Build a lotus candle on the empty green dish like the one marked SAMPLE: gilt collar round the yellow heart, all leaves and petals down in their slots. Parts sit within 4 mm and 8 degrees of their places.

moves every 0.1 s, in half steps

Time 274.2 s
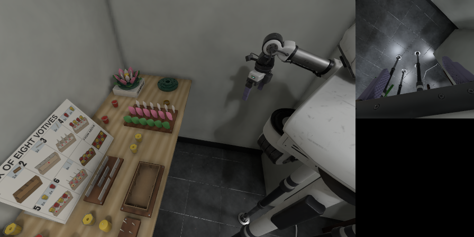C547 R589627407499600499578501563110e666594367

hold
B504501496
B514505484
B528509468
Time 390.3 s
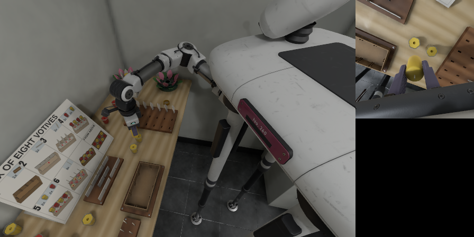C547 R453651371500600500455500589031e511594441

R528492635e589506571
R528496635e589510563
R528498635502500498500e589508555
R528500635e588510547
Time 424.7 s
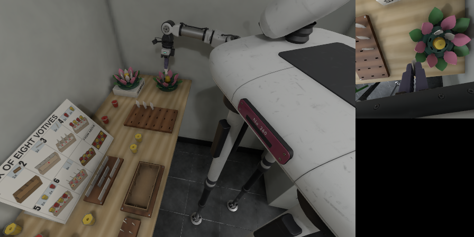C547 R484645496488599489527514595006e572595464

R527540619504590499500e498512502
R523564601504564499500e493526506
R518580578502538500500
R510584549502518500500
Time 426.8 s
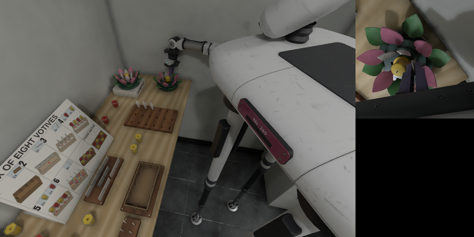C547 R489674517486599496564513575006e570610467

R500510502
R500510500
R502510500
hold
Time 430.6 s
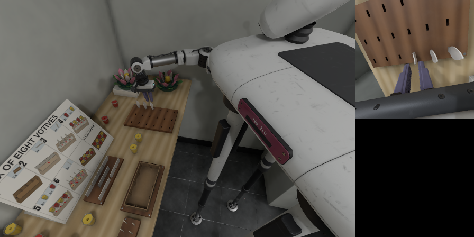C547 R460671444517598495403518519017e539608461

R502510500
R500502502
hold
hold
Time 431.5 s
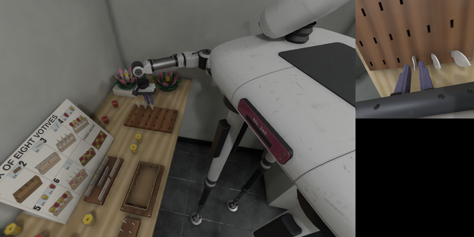C547 R461676443517598494403517518017e540611462

R504524501e502508502
R502520500500498500483e500502500
R502510500
hold
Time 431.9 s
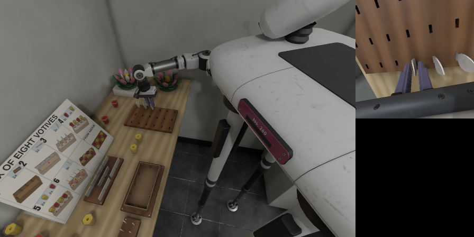C547 R462680443517598494403518517007e540613462

hold
R500496500
R500480500
R502458502500506500500
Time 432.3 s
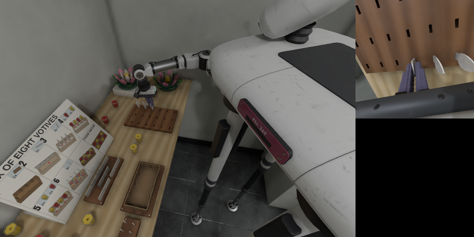C547 R462678443517598494403517517006e540612462

R510432518500532500500
R521416541500562502500e536456507
R532420565500590502500e557454510
R537436578500606502500e568462510
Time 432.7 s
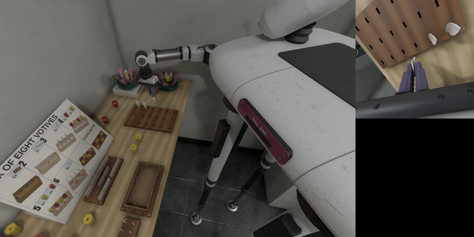C547 R465663451513599489418517554006e548604463

R538452582502612502500e567472508
R538464582502614502500e567476506
R535472580502614502500e562476503
R535478580502614502500e559476500
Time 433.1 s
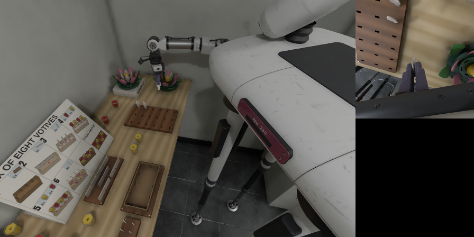C547 R473654468501599484484516597006e562598464

R535484580502612500500e553478497
R536488582502612500500e548476494
R538494584504614499500e542476493
R539502588504614499500e537478492
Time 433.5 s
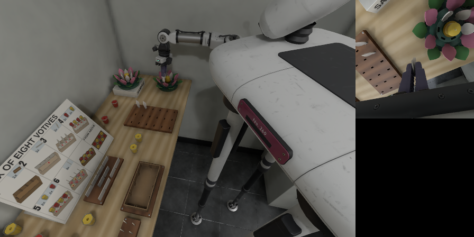C547 R481652485491599489560514578006e572594463

R542514591502614500500e530488496
R544528593502612500500e522496497
R540552584500602500500e515508501
R532568567500588500500e507518505
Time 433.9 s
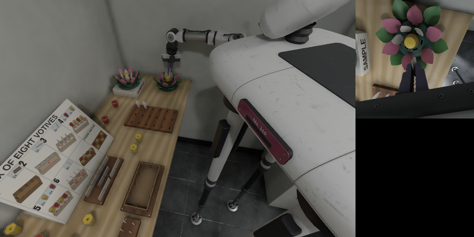C547 R489658504488599499599512512006e576593463

R519566541502560500500e503520505
R508550517502532500500e501516504
R500528502500514500500e498510502
R500510500e500502500
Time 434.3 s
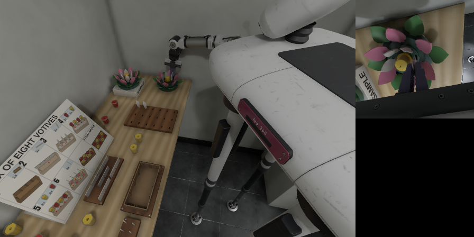C547 R492669509488599502598512482006e577596464

hold
hold
hold
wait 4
R500502498
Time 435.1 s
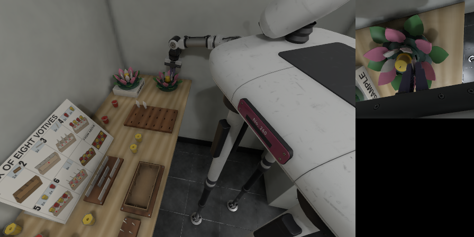C547 R492669509488599502598512481006e576596464

R502506498
R502510498
R502512500498500502500
R500512500
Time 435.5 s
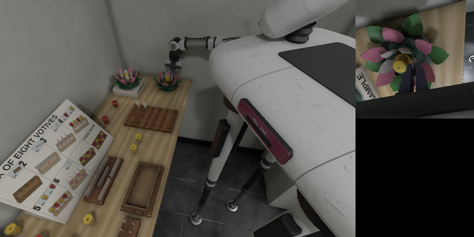C547 R492671509488599502597513481006e577597464

R500510500
R500510500
R500512500
R500512500
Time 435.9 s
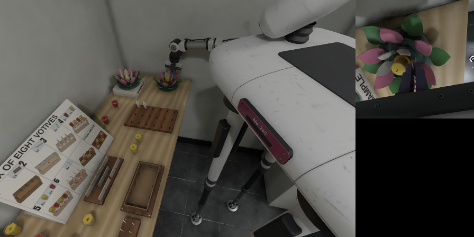C547 R492673509487599502597513481006e577599464

R500512500
R500512500
R500512500
R500508500
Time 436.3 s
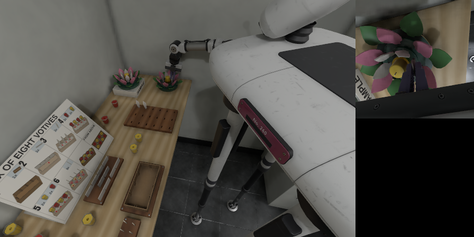C547 R492675508487599502597513481006e577600465

R500504500
hold
hold
R500500500502500500511
hold
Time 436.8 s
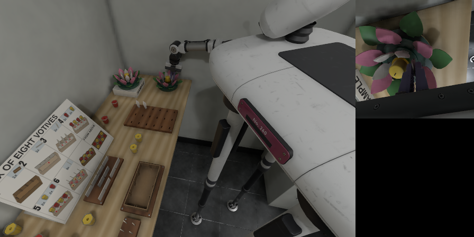C547 R492676508487599502597513481006e577600465

R500500500500500500500
hold
hold
R502488500
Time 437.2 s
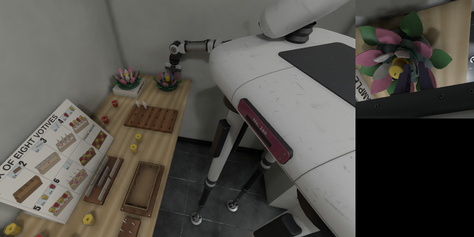C547 R492676508487599502597513482017e577600465

R504472499
R503452493e503470493
R496440482500500498500e498460490
R472444455499500494500e481460490
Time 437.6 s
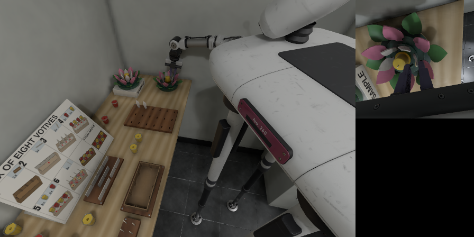C547 R492667507488599502597512481017e578595463

R447462423498502492500e461464492
R428482403498502488500e444486497
R425492395495502485500e433506502
R422500392495502485500e418506499
